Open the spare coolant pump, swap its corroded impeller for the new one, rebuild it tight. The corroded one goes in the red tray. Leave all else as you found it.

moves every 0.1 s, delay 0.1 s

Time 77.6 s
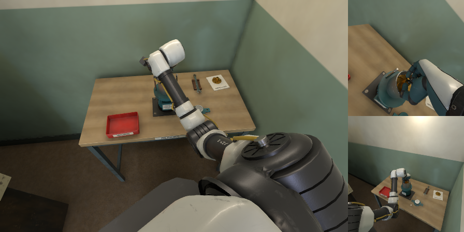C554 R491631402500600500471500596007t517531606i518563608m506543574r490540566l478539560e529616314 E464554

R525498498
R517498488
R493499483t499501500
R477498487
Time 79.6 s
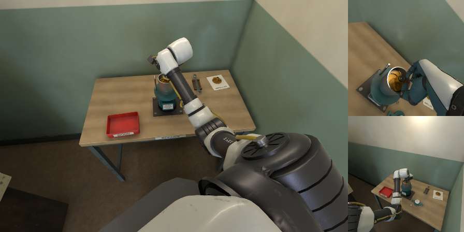C554 R498631401500600500472500596007t517531607i518563608m506543574r490540566l478539560e535618312 E464554

R475498499
R483499509
R505498514
R523498511
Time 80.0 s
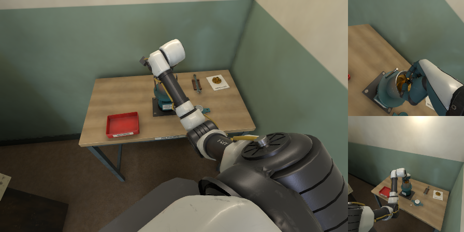C554 R491631402500600500471500596007t517531607i518563608m506543574r490540566l478539560e529616314 E464554

R526498498
R517498488
R493498483
R476497487
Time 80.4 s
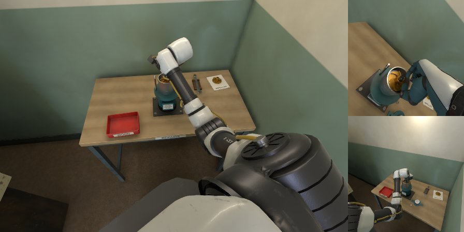C554 R498631401500600500472500596007t517531607i518563608m506543574r490540566l478539560e535618312 E464554

R474497499
R483499509
R506498514
R524498512
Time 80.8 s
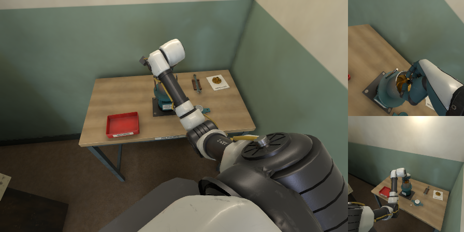C554 R491631402500600500471500596007t517531607i518563608m506543574r490540566l478539560e529616314 E464554

R531498505
R528498501
R514499498
hold
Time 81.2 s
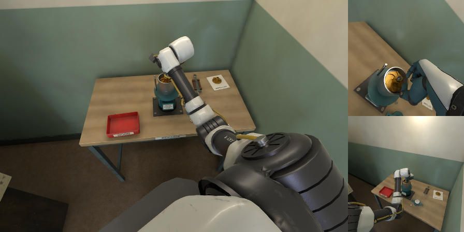C554 R501631404500600500472500596007t517531607i518563608m506543574r490540566l478539560e538616315 E464554

R498497497
hold
hold
hold
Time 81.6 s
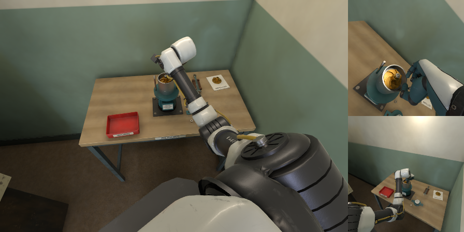C554 R501631404500600500471500596007t517531607i518563608m506543574r490540566l478539560e539616315 E464554

hold
hold
R494498492
R488498486
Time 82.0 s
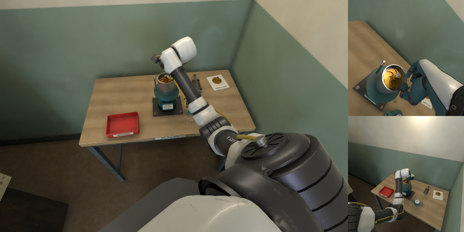C554 R501631404500600500472500596007t517531607i518563608m506543574r490540566l478539560e538616314 E464554

R478498484
R473498488
R476498500
R485500510
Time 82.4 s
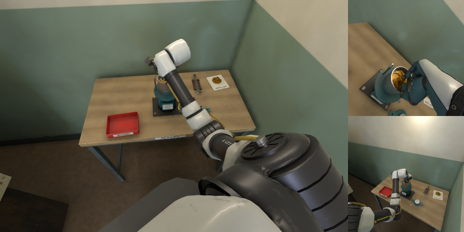C554 R493631399500600500472500596009t517531607i517566609m506543574r490540566l478539560e529618312 E464554

R507498515
R522498510
R525498498
R516498489
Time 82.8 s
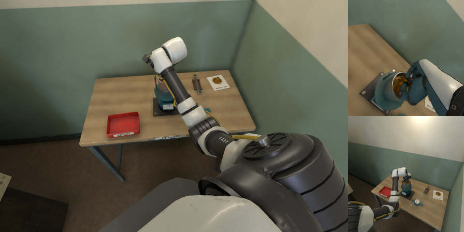C554 R496631404500600500472500596009t519529607i518563608m506543574r490540566l478539560e535616315 E464554

R494498484
R477497486
R475497499
R483499509
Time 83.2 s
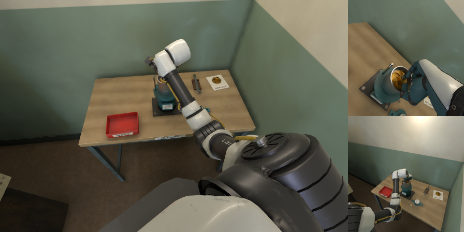C554 R493630399500600500472500596009t517531607i517566609m506543574r490540566l478539560e529618312 E464554

R506498514
R523498510
R526498498
R517498489
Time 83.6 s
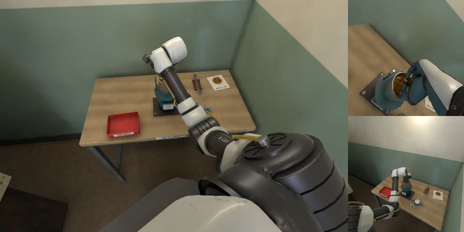C554 R496630404500600500472500596009t519529607i518563608m506543574r490540566l478539560e535616315 E464554

R493499483
R476498487
R475498499
R483499509
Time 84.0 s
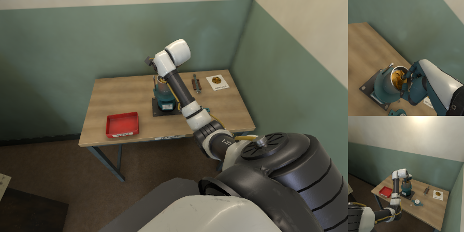C554 R493630400500600500472500596009t517531607i517566609m506543574r490540566l478539560e529618312 E464554

R506498514
R523498510
R526498498
R517498489
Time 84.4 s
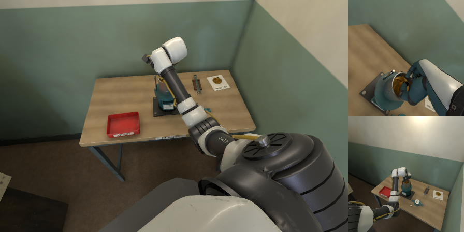C554 R497631404500600500472500596009t519529607i518563608m506543574r490540566l478539560e535616315 E464554

R493498484
R476498487
R474497499
R483499509
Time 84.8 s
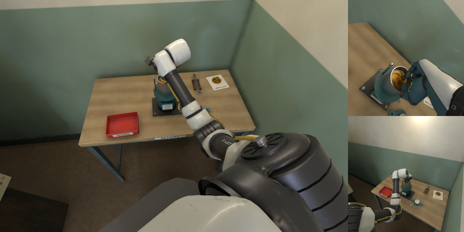C554 R493630400500600500472500596009t517531607i517566609m506543574r490540566l478539560e529618312 E464554

R506498514
R523498510
R526498498
R517498489
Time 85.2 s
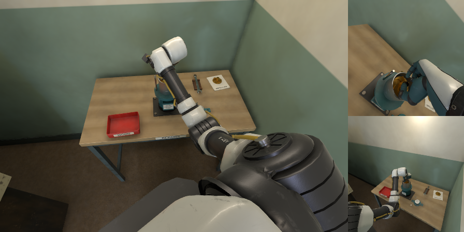C554 R496630404500600500472500596009t520529607i518563608m506543574r490540566l478539560e535616315 E464554

R493499484
R476498487
R475497499
R483499509
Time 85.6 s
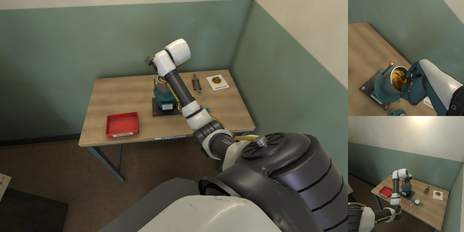C554 R493630400500600500472500596009t517531607i517566609m506543574r490540566l478539560e528618312 E464554

R506498514
R523498510
R526498498
R516498488
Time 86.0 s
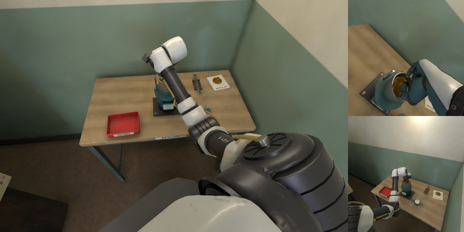C554 R497630404501600500472500596009t519530607i518563608m506543574r490540566l478539560e535616315 E464554

R493499483
R476498486
R475498499
R485499510
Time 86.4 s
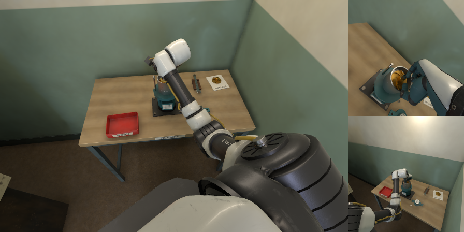C554 R493630399500600500472500596009t517531607i517566609m506543574r490540566l478539560e529618312 E464554

R507498515
R523498511
R525498498
R515498488
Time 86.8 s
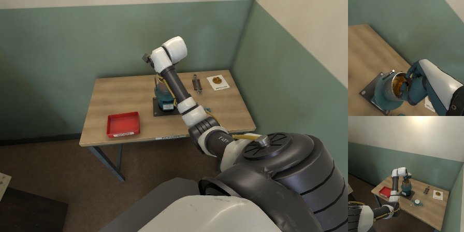C554 R497630404500600500472500596008t518530607i518563608m506543574r490540566l478539560e535616315 E464554

R492499483
R476498486
R475497499
R486499509
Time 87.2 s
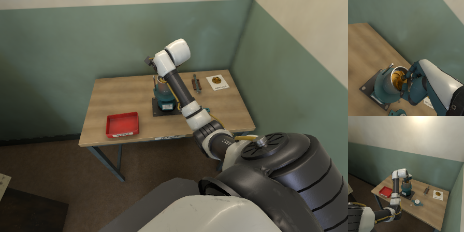C554 R493630399500600500472500596009t517531607i517566609m506543574r490540566l478539560e529618312 E464554

R508498515
R524498512
R530498505
R525499500
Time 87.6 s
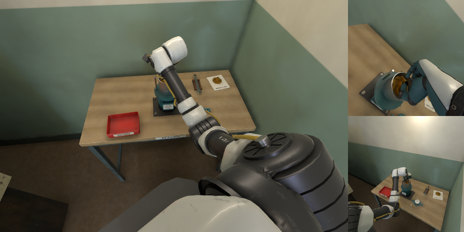C554 R497630405500600500472500596009t518529607i518563608m506543574r490540566l478539560e535616316 E464554

R513499497
hold
hold
hold
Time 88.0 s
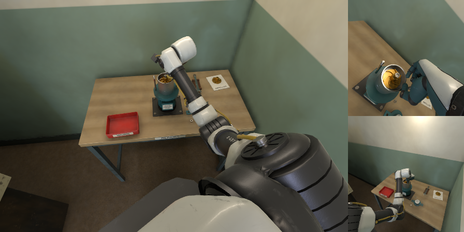C554 R501630404500600500472500596007t517531607i518563608m506543574r490540566l478539560e538616315 E464554

hold
hold
hold
hold
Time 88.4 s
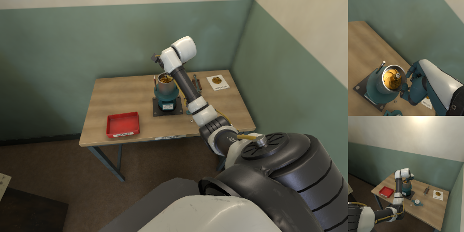C554 R501630404500600500471500596007t517531607i518563608m506543574r490540566l478539560e539616315 E464554

R494497497t500497500i499503500
R488496496
R484497495
R485498495
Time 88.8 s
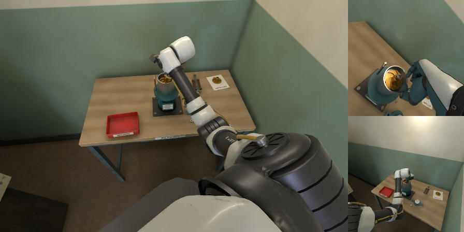C554 R498630403500600500471500596011t517529606i517565608m506543574r490540566l478539560e535616315 E464554

R489501495
R494501496
R498501498
hold
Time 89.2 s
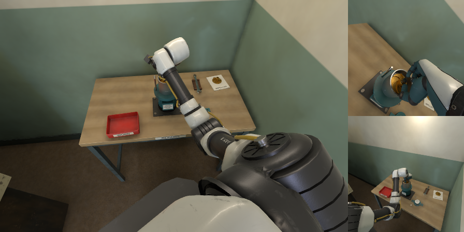C554 R495631402500600500471500596011t517528607i517566608m506543574r490540566l478539560e532617313 E464554

hold
hold
R499498498t501505500i501495500
hold
Rt500504500i500495500
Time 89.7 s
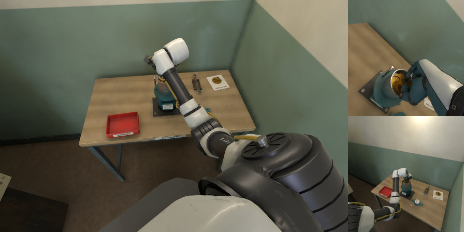C554 R495631402500600500471500596008t518530607i518564608m506543574r490540566l478539560e532617313 E464554

Rt500502500i501495500
Ri501495500
Rt500497500i501495500
Rt500501498i500497498
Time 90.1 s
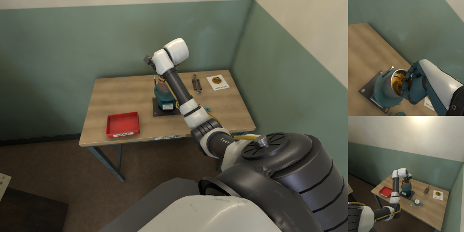C554 R495631402500600500471500596003t518533607i519558609m506543574r490540566l478539560e532617313 E464554

Rt501507496i501494495m500500497r500500498l501500498
Rt501512494i502489492r500500497
Rt501512494i502489493m500500497r500500497l501500497
R500497499500499500500t501512495i502488494m500500497r500500497
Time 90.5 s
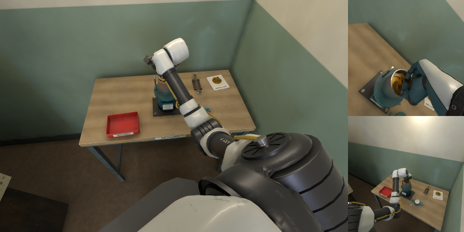C554 R495631402500600500471500596001t518534605i519557607m506543572r490540564l479540558e532617313 E464554

R500495499500497500500t501512495m500500497r500500497l500500498
R500494499500492500500m500500497r500500497l500500498
R499495499500487500500i500487492m500500497r500500497l500500498
R499495499500486500500
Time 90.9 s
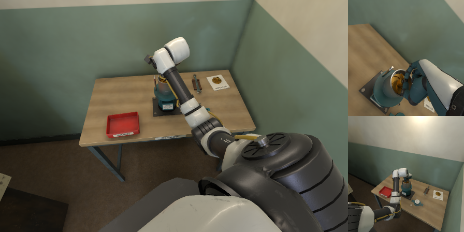C554 R495630402500600500465500594000t517535605i521556608m506544568r490540561l479540555e534616315 E464554

R499495499500487500500t503512494m500500497r500501497l500501498
R500492499500491500500
R500488498m500500497l500501498
R500483498
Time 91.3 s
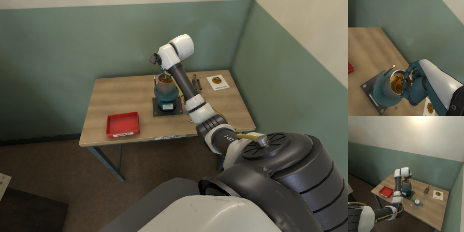C554 R494629402500600500451501587000t517535605i522556608m506544565r491540558l479541553e536614317 E464554

R502478498t503512494m500501498r499501499l500501499
R508481496
R517488494
R528498488500501500500m500501500r500502499l500500499
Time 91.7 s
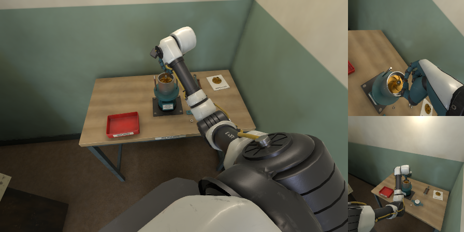C554 R497622402500600500451500587000t517535605i522556608m506544563r490541557l478542551e540613319 E464554

R537506480500502501500
R539515471500503501500
R535525464500503500500
R525536461500503500500
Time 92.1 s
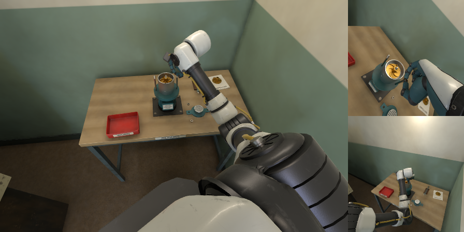C554 R510626394500600500454500589001t517535605i522556608m506545563r490543556l478542551e565613311 E464554

R515544463500503500500
R508550468500504500500t504512494
R503554474500504500500
R501557479499504500500
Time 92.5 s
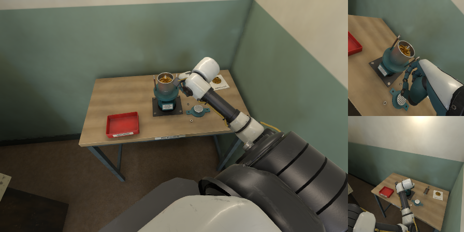C554 R516643381500600500458499591001t518535606i522556608m506545563r490543556l478542551e575617297 E464554

R500560484499503500500
R500559489500503500500
R500558492
R499553494500502499500
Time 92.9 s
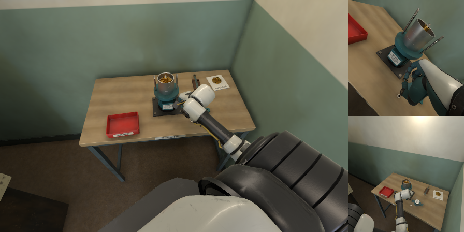C554 R517667376499600500462500592001t519535606i522556608m506545563r490543556l478542551e568626284 E464554

R499544497
R499532499501501500500
R500521500
R499511500
